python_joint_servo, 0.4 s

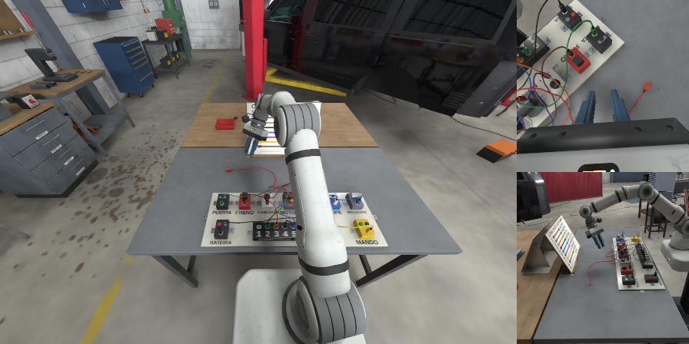R joints -10 48 64 22 89 46, 641 192 1042, -39 31 -86, 64 77 -2, 24. Torso joints 528. Base. Head 0 46. Camera 5 150 1561, 70 0 -72, 0 -100 0
arm.servo_j([-0.182, 0.835, 1.117, 0.387, 1.556, 0.802])
arm.gripper.move(0.024)
torso.move(0.528)
base.move(0.000, 0.000, 0.000)
head.move(-0.001, 0.801)

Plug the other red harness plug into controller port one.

arm.servo_j([-0.139, 0.943, 1.170, 0.804, 1.341, 1.033])
